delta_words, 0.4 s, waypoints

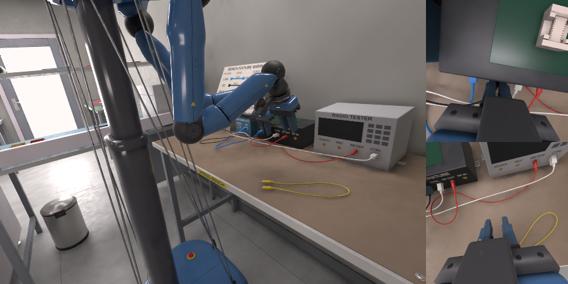R 263 239 759, 33 91 23, 58 0 -82, 24. L 244 343 1048, 21 97 16, 60 0 -80, 11. Base. Camera 403, -4 33 94, 99 11 0

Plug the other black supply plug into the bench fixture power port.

R right 0 L near 1 tipaway 0 open 13 B500500500
